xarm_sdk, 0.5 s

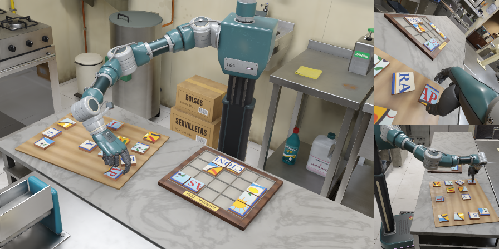R 603 -275 50, 0 0 -100, 16 99 0, 63, tips 15 8 124, 23 85 126, 7 86 125, -10 40 66, -21 39 59. Base. Camera 1572 273 897, -82 -26 -52, -34 94 6
arm.set_servo_cartesian([602.8, -275.0, 49.6, 179.8, 0.2, 170.8])
arm.set_gripper_position(555)
arm.move_thumb(15.3, 7.7, 124.4)
arm.move_index(23.5, 84.9, 125.5)
arm.move_middle(6.5, 85.9, 125.2)
arm.move_ring(-9.8, 40.3, 65.8)
arm.move_little(-21.1, 39.1, 59.4)
base.move(0.0, 0.0, 0.0)

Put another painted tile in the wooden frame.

arm.set_servo_cartesian([603.7, -277.5, 47.0, 180.0, 0.2, 170.8])
arm.set_gripper_position(560)
arm.move_thumb(15.5, 7.8, 124.4)
arm.move_index(23.4, 85.1, 125.5)
arm.move_middle(6.5, 86.3, 125.2)
arm.move_ring(-9.9, 40.3, 65.4)
arm.move_little(-20.9, 39.0, 59.4)
